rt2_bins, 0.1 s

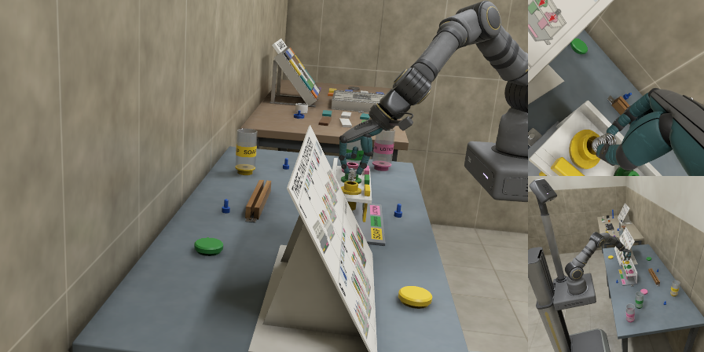R 530 311 152, 0 0 -100, 100 -9 0, 7, tips 13 25 104, 13 50 105, 5 37 56. Base. Camera 683 1686 539, 3 -96 -29, -100 -5 6

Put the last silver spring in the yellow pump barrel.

0 128 128 126 128 128 128 255 128 128 128 128 128 128 128 128 128 128 128 128
